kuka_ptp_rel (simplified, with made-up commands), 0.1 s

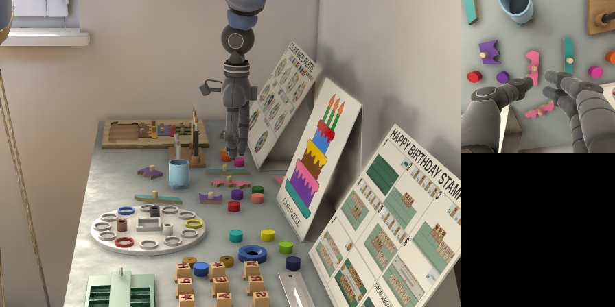R joints 85 35 -111 106 -68 -10 91, 678 -162 92, -1 0 -100, 36 93 -1, 16, tips 0 -20 177, 15 19 178, -15 18 178. Torso joints 823. Camera 291 -1867 648, 21 93 -31, 98 -21 2

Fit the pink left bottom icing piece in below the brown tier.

PTP_REL {A1 -0.26, A2 -0.29, A3 0.18, A4 -3.69, A5 0.33, A6 1.30, A7 2.82}
GRIP(15.2)
